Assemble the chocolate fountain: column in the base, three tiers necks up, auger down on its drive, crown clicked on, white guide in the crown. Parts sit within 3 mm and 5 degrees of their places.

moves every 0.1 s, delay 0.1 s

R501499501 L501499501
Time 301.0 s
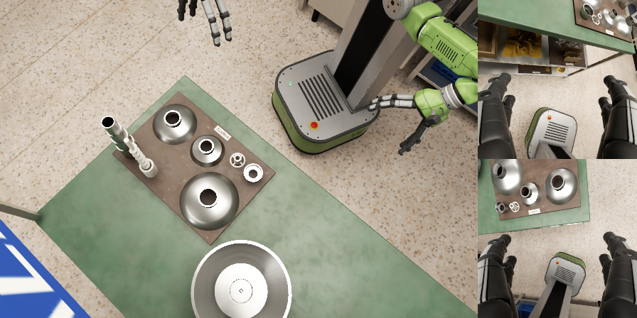C572 R482698404497593463434526570126t518426647i518574647m482574647r482426647e535677472 L605729349435575484437460567126t518574647i518426647m482426647r482574647e615697428

B503500505
B510500516
B520499532
B530499547
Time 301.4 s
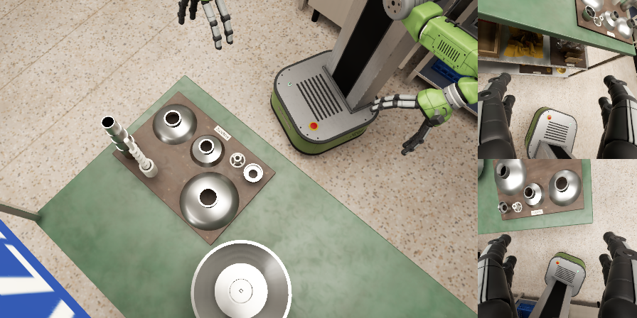C572 R482698400498593463431526568126t518426647i518574647m482574647r482426647e533677469 L607729348436574482435460565126t518574647i518426647m482426647r482574647e614697427

B537499559
B542500567
B544500571
B544500569
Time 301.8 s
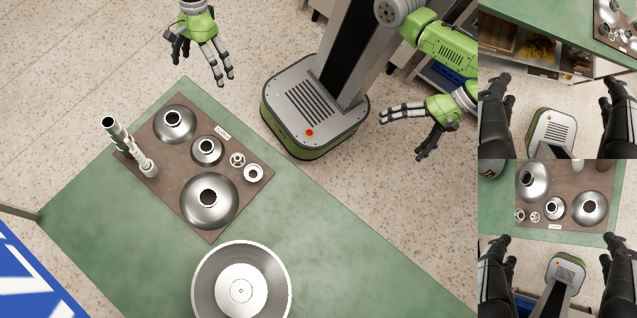C572 R482698369505593464421526555126t518426647i518574647m482574647r482426647e521677450 L614729341440575471425460552126t518574647i518426647m482426647r482574647e608697421

B540500564
B534500554
B526500542
B516500527
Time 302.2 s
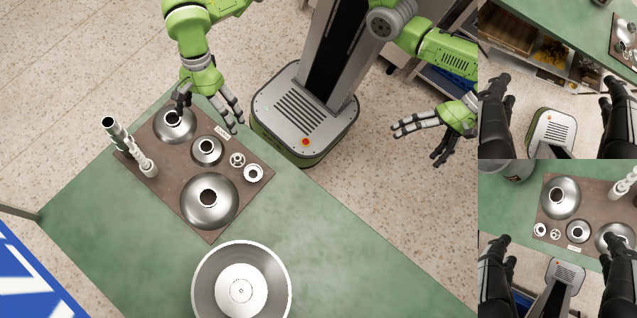C572 R488699339512593465412526540126t518426647i518574647m482574647r482426647e512677425 L623729335446575461417460538126t518574647i518426647m482426647r482574647e603697413

hold
hold
hold
hold
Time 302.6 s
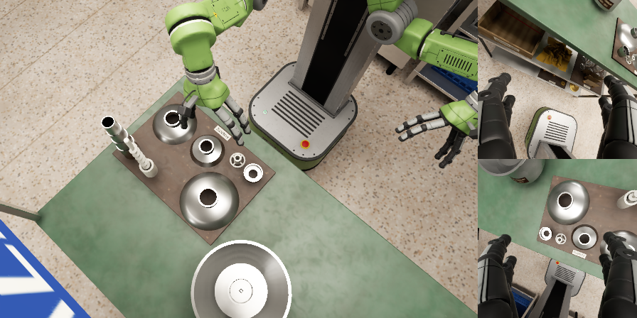C572 R491698335512593466411526537126t518426647i518574647m482574647r482426647e511677418 L626729335447575459416460535126t518574647i518426647m482426647r482574647e602697410

hold
hold
hold
hold
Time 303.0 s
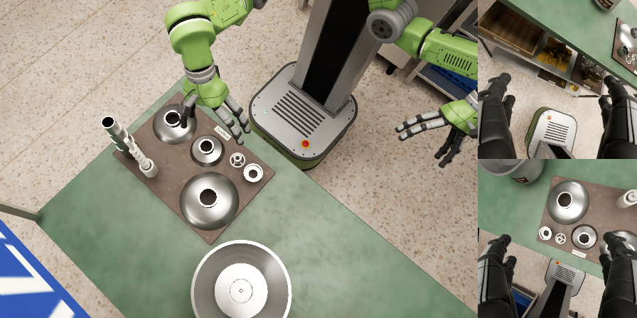C572 R490698335513593466411526537126t518426647i518574647m482574647r482426647e511677418 L625729335447575459415460535126t518574647i518426647m482426647r482574647e602697411

hold
hold
R490499507500502500500 L508499494t500497500i500504500m500504500r500496500
R478500512500505500500 L516499484499501500500t500491500i500509500m500509500r500491500
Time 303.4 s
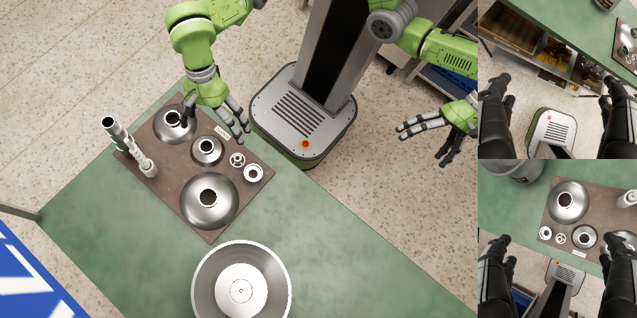C572 R490698335512593466411526537126t518426647i518574647m482574647r482426647e511677418 L626729335447575459416460535126t518574647i518426647m482426647r482574647e602697411

R467500518500508500500 L522499472498502499500t500488500i500512500m500512500r500488500
R460500522500509500500 L522499463497502499500t500490500i500511500m500511500r500489500
R457499524500510500500 L508498461497502499500t500493500i500511500m500511500r500489500
R457499525500510500500 L489497465496502499500t500494500i500511500m500511500r500489500
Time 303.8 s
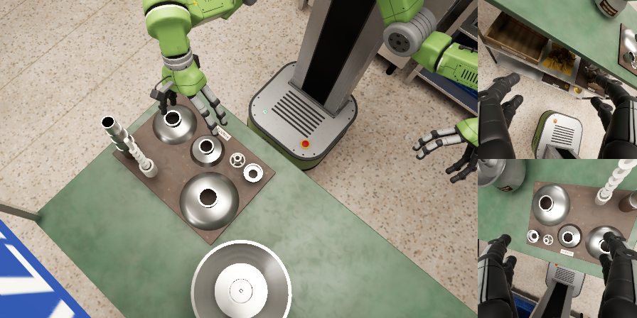C572 R475698343509593464416526547126t518426647i518574647m482574647r482426647e506678422 L634729321446574459417461539105t518561647i518440647m482440647r482560647e612698401

R456499527500510500500 L469497473494504498500t500495500i500511500m500511500r500489500
R456500529500510500500 L455496480493505498500t500494500i500511500m500511500r500489500
R457499530500511500500e491499507 L448496487493505498500t500493500i500511500m500511500r500489500e487511512
R459499530500511501500 L447496491494504499500t500492500i500504500m500504500r500496500
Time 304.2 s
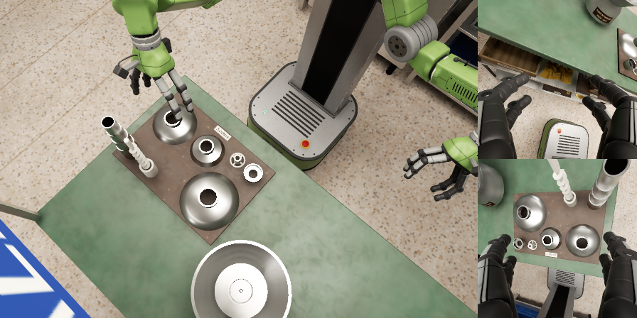C572 R456698354503593463424526560126t518426647i518574647m482574647r482426647e499678428 L620728310445572458419466547084t518553647i518454647m482454647r482546647e613700398

R461499532500510501500 L447497492495503500500t500491500i500505500m500505500r500495500
R463499533500510500500 L447497491496503500500t500491500
R464500534501510500500 L447498491496503500500t500500499i500507499m500507499r500493499
R465500535501511500500 L447497492496502500500t500490499i500520497m500520497r500480497
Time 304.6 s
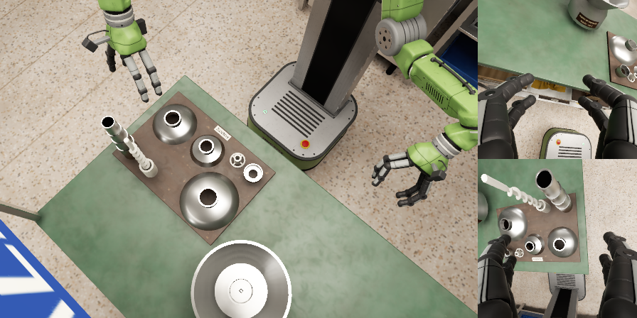C572 R439698368498593463434527571126t518426647i518574647m482574647r482426647e493677434 L597727305444570456421470553067t518542647i518459647m482459647r482541647e609703403

R465499537500511501500 L447497492496502500500t500499500i500501500m500501500r500499500
R466499537500510501500 L447497492496503500500t500498501i500494501m500494501r500506501
R468499537500510500500 L447497492497503500500t500502500
R470499534500509500500 L447497492497503500500
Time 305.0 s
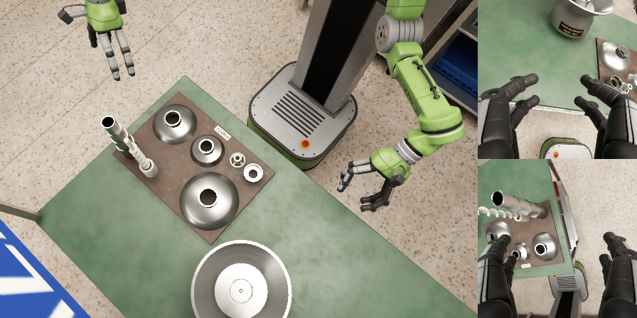C572 R424698383492593464446526580126t518426647i518574647m482574647r482426647e487677440 L574726301443569455423474558061t518540647i518463647m482463647r482537647e609704404

R477499527501507501500 L447497491496503500500
R485500518501505501500 L447497491496503500500
R493500509 L448497492496503500500
R499499503500501500500 L448497494495503500500
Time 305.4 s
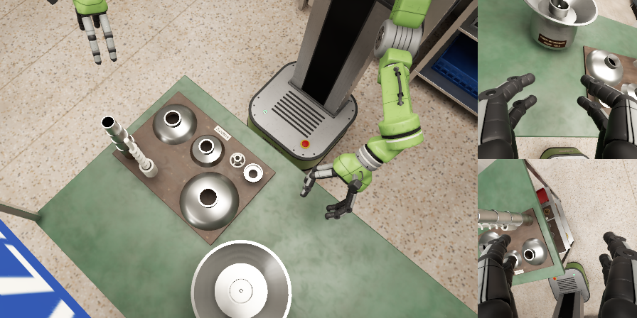C572 R415698393488593465454526585126t518426647i518574647m482574647r482426647e483676445 L551725297442567454425477562064t518540646i518460647m482460647r482540647e607704398

L447497497495504500500
R501499501 L447496500495504500500
R501499501 L447496504495504500500
L447496507495504500500
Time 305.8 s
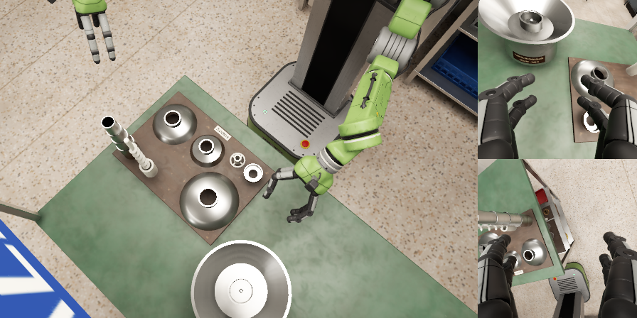C572 R415698394488593465454526585126t518426647i518574647m482574647r482426647e483676445 L528724296440565453428482567064t518540646i518460647m482460647r482540647e602704392

L447496510496504500500
L448496514497503500500
L450496518497502500500
L451496521497502500500
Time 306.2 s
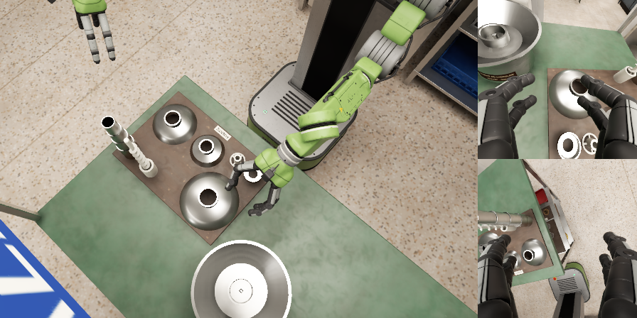C572 R415698394488593465454526585126t518426647i518574647m482574647r482426647e483676445 L505723300438563453432486572064t518540646i518460647m482460647r482540647e594703387

L452496524497503500500
L454496526497503500500
L456496529497503500500
L457495532497503500500
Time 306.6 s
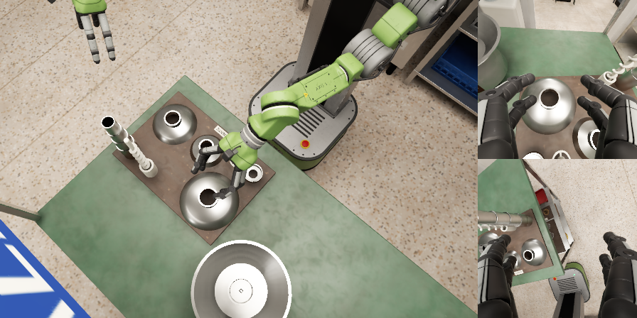C572 R415698394488593465454526585126t518426647i518574647m482574647r482426647e483676445 L484722310437561452434490575064t518540646i518460647m482460647r482540647e585701386

L459495535497503500500
L461495536498503500500
L462496537498503500500
L463496537497503500500
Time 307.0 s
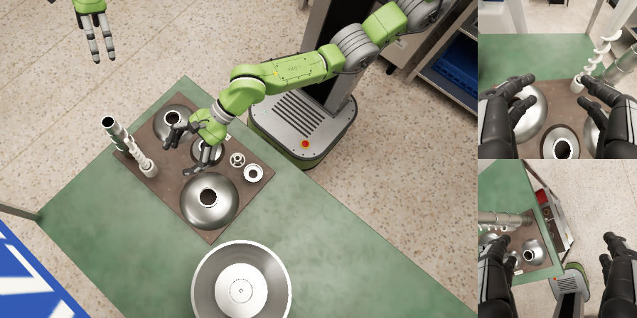C572 R414698394488593465454526585126t518426647i518574647m482574647r482426647e483676445 L466720325436560453437493577064t518540646i518460647m482460647r482540647e576698388

L463496538497503500500
L464495538497503500500
L465495536497503500500
L468496533497503500500
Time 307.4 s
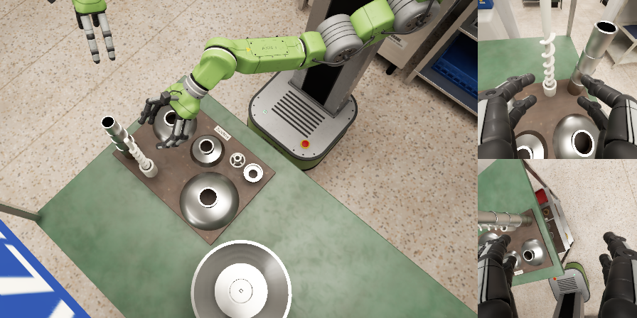C572 R414698394488593465454526585126t518426647i518574647m482574647r482426647e483676445 L450719341434558452440498580064t518540646i518460647m482460647r482540647e566695392

L476497526
L486498517499501500500
L494498508
L499498503500501500500
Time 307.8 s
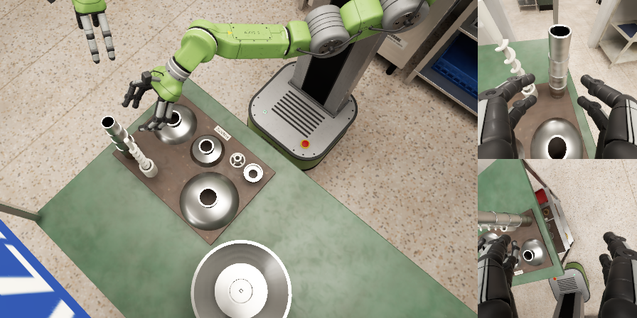C572 R414698394488593465454526585126t518426647i518574647m482574647r482426647e483676445 L440718351433557452442500581064t518540646i518460647m482460647r482540647e558691395

L502499500
hold
hold
hold
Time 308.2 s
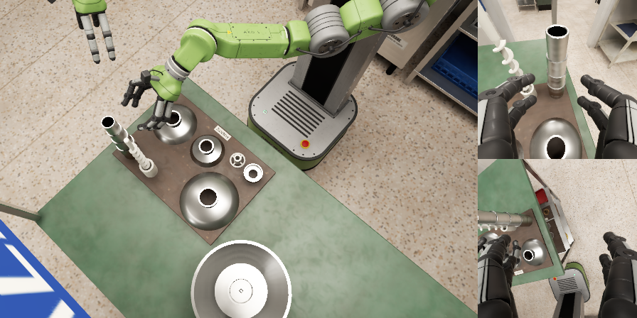C572 R414698394488593465454526585126t518426647i518574647m482574647r482426647e483676445 L440718351433557453442500582064t518540646i518460647m482460647r482540647e558691395

R502498501 L502498500
L503498500
hold
hold
hold
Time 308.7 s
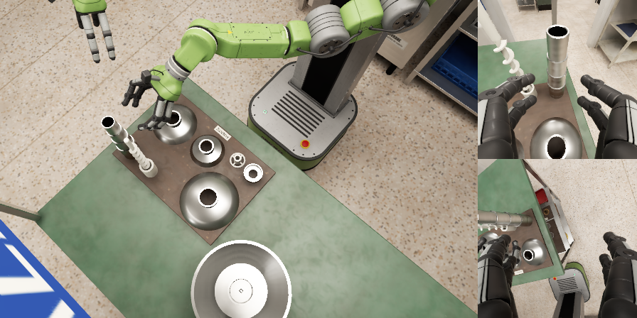C572 R415698394488593465454526585126t518426647i518574647m482574647r482426647e483676445 L440718351433557453442500582064t518540646i518460647m482460647r482540647e558691395

R502499500 L496503497
L491508493
L487512489
L485514487500499500500
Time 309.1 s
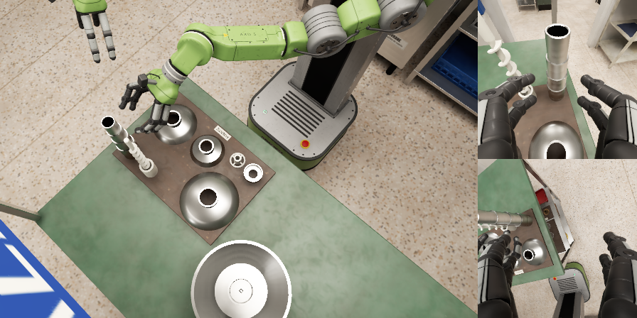C572 R415698394488593465454526585126t518426647i518574647m482574647r482426647e483676445 L437720349433557453442500582064t518540646i518460647m482460647r482540647e556690394

L484514487
L485513488
L489511490
L493507493
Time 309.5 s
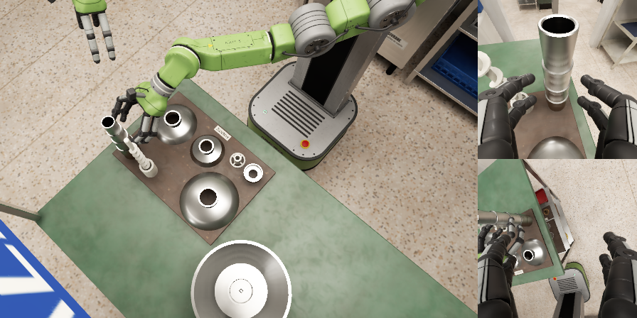C572 R415698394488593465454526585126t518426647i518574647m482574647r482426647e483676445 L430727344434558452441501581064t518540646i518460647m482460647r482540647e548685391

L498503497
hold
hold
hold
hold
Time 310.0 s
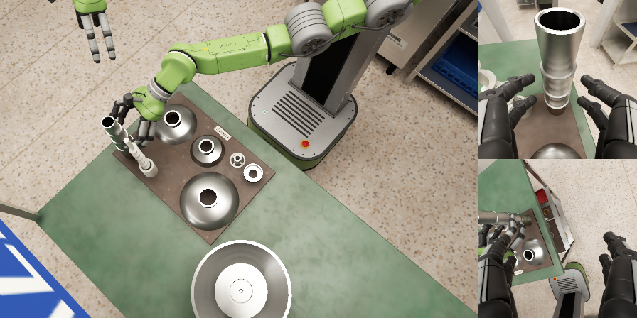C572 R415698394488593465454526585126t518426647i518574647m482574647r482426647e483676445 L428728343434557452442500581064t518540646i518460647m482460647r482540647e545683390

Lt500483500i500511500
Li500513500
Lt500485500i500515498
Li500515497
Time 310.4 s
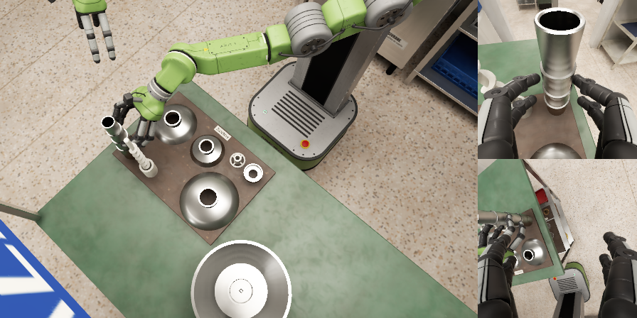C572 R415698394488593465454526585126t518426647i518574647m482574647r482426647e483676445 L428728343434557452442500581040t518526647i518470647m482460647r482540647e545683390

Lt500492500i500515496
Lt500489499i500514496
Lt500485497i500514496
Lt500483495
Lt500481492
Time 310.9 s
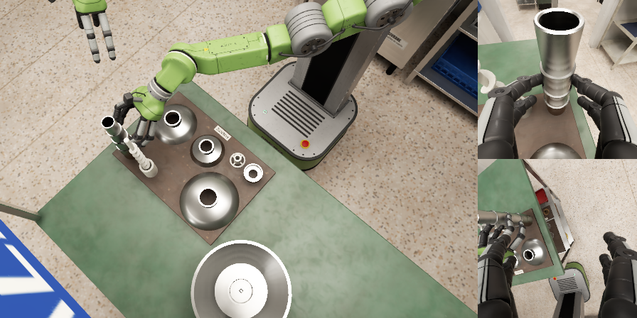C572 R415698394488593465454526585126t518426647i518574647m482574647r482426647e483676445 L428728343434557452442500581034t518524648i518474646m482460647r482540647e545683390

hold
Lt500483492
hold
L502497500
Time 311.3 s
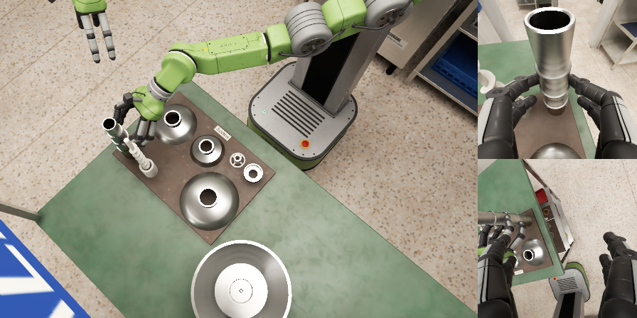C572 R415698394488593465454526585126t518426647i518574647m482574647r482426647e483676445 L428728343434557452442500581034t519520646i518470647m482460647r482540647e545683390

L502490500
L502480500
L501466500500499501500
L502456501500498501500
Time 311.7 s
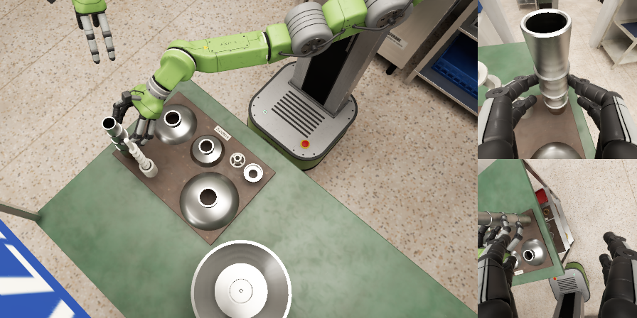C572 R414698393489593465454526585126t518426647i518574647m482574647r482426647e483676445 L428724342434558452441500581034t518519646i518469647m482460647r482540647e546683390

L503449502499498501500
L503444502499498501500
L505443501500498500500
L507444500500497500500
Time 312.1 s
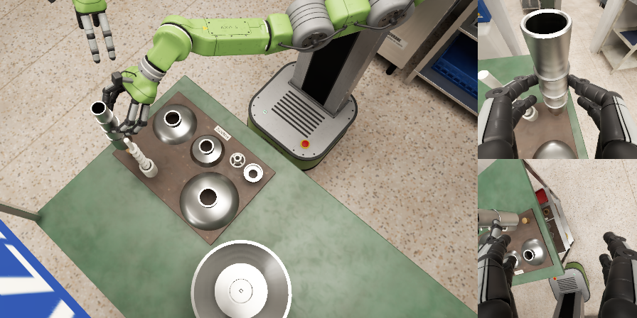C572 R415698394488593465454526585126t518426647i518574647m482574647r482426647e483676445 L429703343435557450439500579034t518519645i518469647m482460647r482540647e545678391

L509444500500497500500
L513445500499496500500
L519449499499496500500
L525458499500496500500
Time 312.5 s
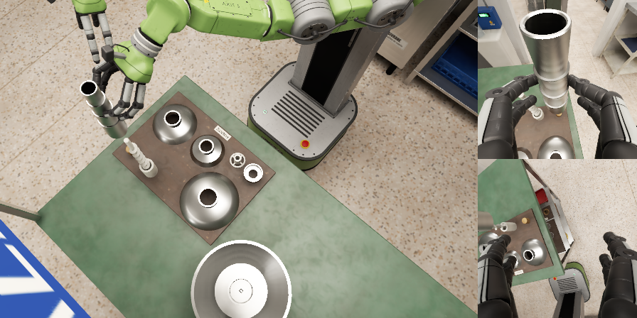C572 R414698394489593465454526585126t518426647i518574647m482574647r482426647e483676445 L433681342438557447435501576034t518519645i518469647m482460647r482540647e544671391

L531472498500496500500
L536486496
L540498487500497500500
L542503478499497500500
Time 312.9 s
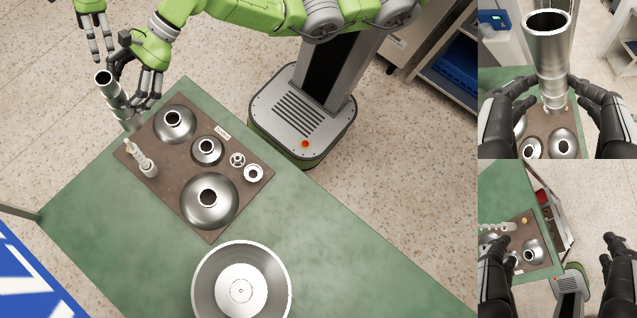C572 R415698394489593465454526585126t518426647i518574647m482574647r482426647e483676445 L446672341440557445432500574034t518519645i518469647m482460647r482540647e549671391

L541506469499497499500
L539506463500497499500
L536506459500496500500
L534507458499495500500
